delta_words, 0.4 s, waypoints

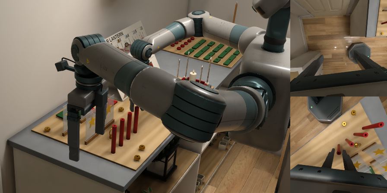R 40 938 1680, 0 100 0, -95 0 -31, 33. L -97 677 1011, 0 100 0, 38 0 93, 128. Base. Camera 1068, 4 47 88, 100 -8 0

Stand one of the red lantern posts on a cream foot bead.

R down 13 tipaway 0 L right 0 tipaway 0 B500500500
